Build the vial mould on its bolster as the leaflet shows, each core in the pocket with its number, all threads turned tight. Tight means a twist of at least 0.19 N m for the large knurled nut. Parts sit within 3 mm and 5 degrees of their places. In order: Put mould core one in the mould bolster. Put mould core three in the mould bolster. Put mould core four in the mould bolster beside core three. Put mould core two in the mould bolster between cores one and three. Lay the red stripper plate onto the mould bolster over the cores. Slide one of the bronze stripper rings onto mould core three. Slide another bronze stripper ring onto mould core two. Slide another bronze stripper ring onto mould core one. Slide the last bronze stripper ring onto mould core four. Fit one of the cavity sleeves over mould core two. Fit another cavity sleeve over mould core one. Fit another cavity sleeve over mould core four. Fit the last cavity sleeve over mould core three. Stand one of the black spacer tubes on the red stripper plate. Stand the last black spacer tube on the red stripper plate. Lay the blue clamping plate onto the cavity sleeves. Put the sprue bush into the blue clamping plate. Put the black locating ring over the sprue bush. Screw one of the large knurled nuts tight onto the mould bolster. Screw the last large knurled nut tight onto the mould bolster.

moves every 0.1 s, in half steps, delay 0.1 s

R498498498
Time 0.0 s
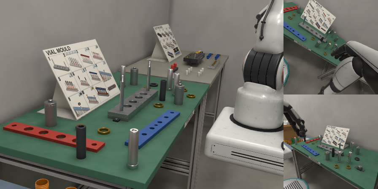C517 R649528590500600500409500541136t521485675i530648677m506649678r482650673l460647646e614462503

R485504505t500506501i500494501m500494500r500494500l500496502
R466516513t500511501i500489501m500488500r500488500l500492504
R444528524500502500500t500512501i500488500m500488500r500488500
R427536531t500512500i500489500m500488500r500488500
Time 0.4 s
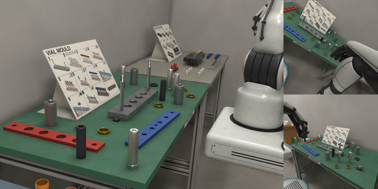C517 R645531592500600500409500541124t521494677i530638678m506640678r482640673l460641649e613462503

R413540536502502500500t500512500i500488500m500488500r500488500l501497502
R410542539502502500500t500512500i500488500m500488500r500488500l501495502
R410544539502504500500t500512500i500489500m500488500r500488500
R408546539t500511500i500488500m500488500r500488500l500495502
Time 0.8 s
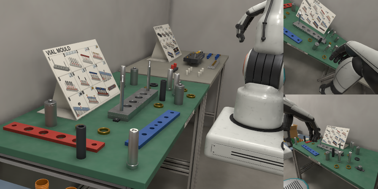C517 R627540601501600499410501543093t521509677i530623678m506624678r482624673l461635652e609461503

R407544537504502501500t500510500i500488500m500488500r500488500l500492503
R410544539505502503500t500510500i500488500m500488500r500488500l500487503
R412542538505502503500t500509500i500495500m500495500r500495500l500485502
R410544539504504501500t500508500i500495500m500495500r500495500l500487500
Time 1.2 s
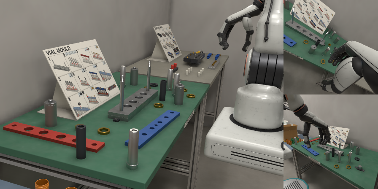C517 R608550610501600499411501545064t521523677i530607678m506608678r482608673l461622655e606462505

R408544539t500502500i500496500m500498500l500488500
R410544539504502501500t501514498i500489499m500493499
R410544539505502503500t500499500i500499500m500499500l500498500
R410546539505504503500t500510498i500497499m500497499l500499500
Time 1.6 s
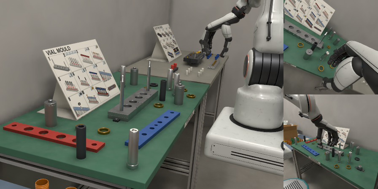C517 R588560618501600499411502547046t522534676i530599678m506603677r482605673l461608655e604463511

R412544538t499495501i500505501m500502501
R410544539502502502500
R412544538502502502500i500504500
R414544538504502501500
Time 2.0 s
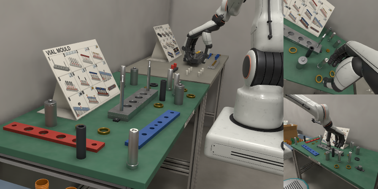C517 R569570627501600498412502548053t521530677i530604679m506604678r482605673l461608655e600466520

R419542535505504503500
R434542528
R455536519
R473530509
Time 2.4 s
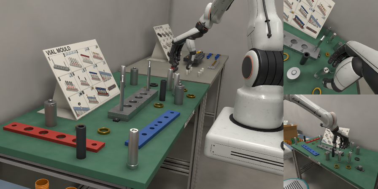C517 R553580634501600499413501550054t521529677i530604678m506604678r482605673l461608655e595471529

R487518505
hold
hold
hold
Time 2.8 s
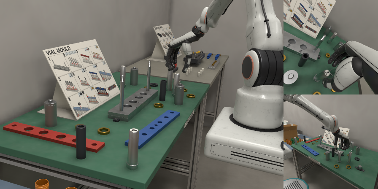C517 R550583636500600500413500550054t521529677i530604678m506604678r482605673l461608655e593473532

hold
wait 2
R501496496
hold
hold
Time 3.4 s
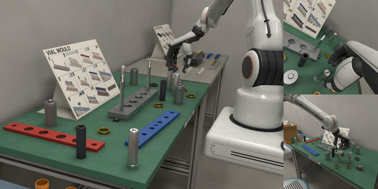C517 R550583636500600500413500550054t521529677i530604678m506604678r482605673l461608655e593473532

hold
R500516500502500500500t500505500i500498501m500496500r500496500l500497500
R500536500t500510500i500492501m500490500r500491500l500492500
R500548500t500513500i500488500m500487500r500488500l500489500
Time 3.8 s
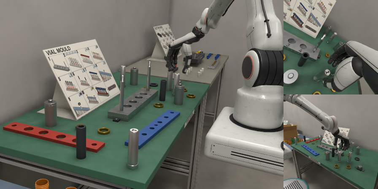C517 R550585636500600501413499550049t521532677i530603678m506602678r482602673l461606655e593473532

R500548498t500512499i500486499m500487499r500488500l500488500
R502538498t500511499i500486499m500487499r500488500l500488500
R501528496t501502499i500498499m500499499r500494500l500493500
R502512498t501513496i500496498m500497498
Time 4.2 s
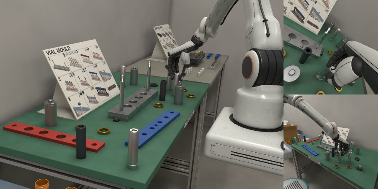C517 R550595636500600501413499550021t521545677i530587678m505588679r482586673l461590655e593476536

Rt503527490i499489495m501494496
Rt503530488i499485495m501491496
R500500498t502526491i499487496
Rt501521493i499488496m500491497r500498500l500499500
Rt501523492i499487496m500490497
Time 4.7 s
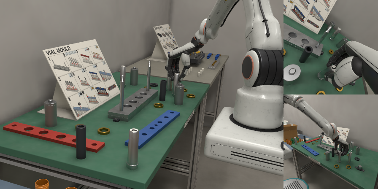C517 R551596636500600501413499550019t522549675i530588677m506589677r482586673l461589655e593476537

Rt502527490i499485495r500499500
Rt502530489i499483495m501489496
Rt503532487i499482494m501488495
R500496498t503533487i499481494m501487495r500499500l500498500
R497478495t502533487
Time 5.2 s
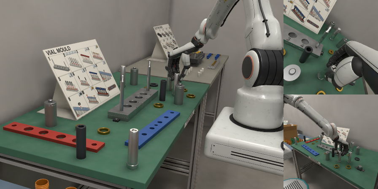C517 R551596636500600501413499550018t522549675i530587677m505589678r482584673l461588655e593476537

R492452489t502530488i499482494
R481422477500498500500t502530488
R473406467500496500500t503532487i499481493m501486494
R465396458500496500500
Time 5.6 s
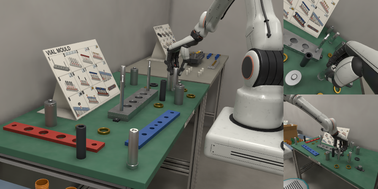C517 R548585632500600501413499549018t521549675i530587678m505589678r482583673l460586655e593473532

R460398453500496500500m501485494
R454412444500494500500
R444432434500492500500
R436460423500490500500
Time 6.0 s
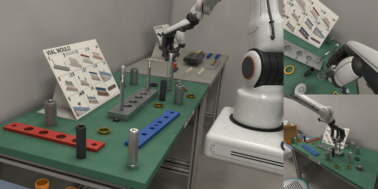C517 R539567622500600502411499546017t521550675i531586677m505590678r482583673l460586655e592466518

R430484416498490500500
R430506416498492500500
R430518416498492500500
R430526416498490500500
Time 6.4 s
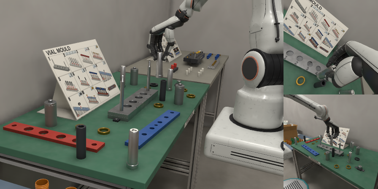C517 R523566604500600501408500540017t521550675i531586677m505590678r482583673l460586655e591462507

R432530418500490502500
R432530418500492502500
R434530417498492502500
R435530419498490502500
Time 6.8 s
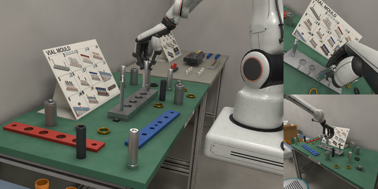C517 R508573586501600501406500534017t521550675i531586677m505590678r482583673l460586655e589461502

R436530423500490502500
R443530432500492502500
R454530442
R472528463498496502500t503531488m502484493
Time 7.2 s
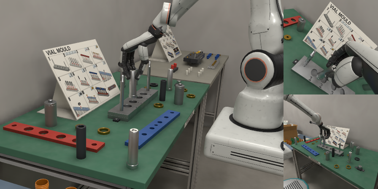C517 R495581570501600501404500528017t521550675i531586677m505590679r482583673l460586655e586461500

R484522479
R495510493
R502498498500500502500
hold
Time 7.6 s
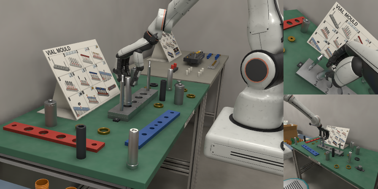C517 R491586566500600500404500526017t521550675i531586677m505590679r482583673l460586655e583462502

hold
R502496500
hold
R502498500503500504500
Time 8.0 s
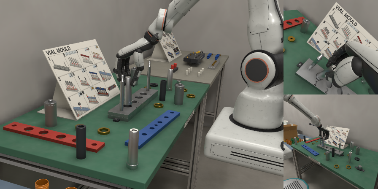C517 R491586566500600501404500526017t521550675i531586677m505590679r482583673l460586655e583462502

R502500498504500507500
R505504497505500507500
R506506499505500505500
R504508499
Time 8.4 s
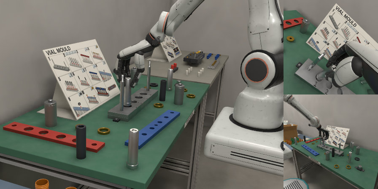C517 R492587566496600504404495526017t521550675i531586677m505590679r482583673l460586655e584462501

R502506500
R504506499t503530488m501483492
R502506500
R502506500
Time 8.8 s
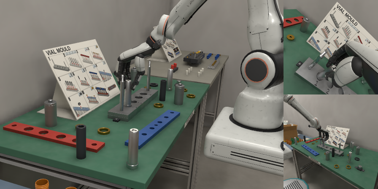C517 R492590566495600504404494526017t521550675i531586677m505590678r482583673l460586655e583462502

R502506500
R502504500
hold
R502498498
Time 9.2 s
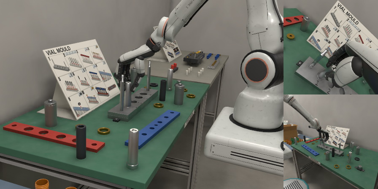C517 R492592567495600504404494526017t521550675i531586677m505590678r482583673l460586655e582463503

hold
hold
R502494500
hold
hold
